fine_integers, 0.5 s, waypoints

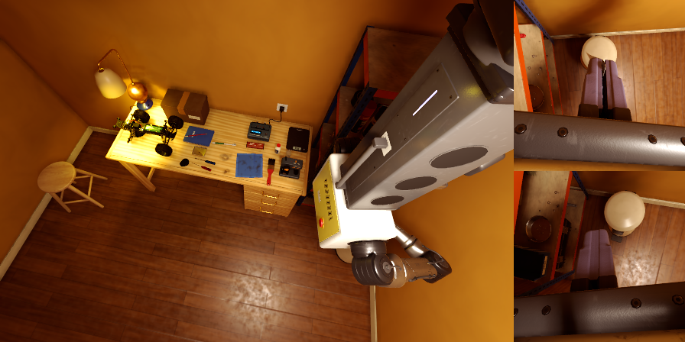R 322 71 1097, 69 10 -71, 15 -99 0, 0. L 490 187 1176, 58 -31 -75, -42 -91 5, 2. Base. Camera -379 -283 2287, 3 44 -90, 100 0 3
32247,7091,109705,-28525,-2100,-11654,0,49021,18658,117633,27105,-5652,10016,163,0,0,0

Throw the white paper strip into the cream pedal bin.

32157,7072,109703,-28528,-2101,-11644,7,48922,18649,117587,27099,-5617,9920,327,7763,-1367,-18
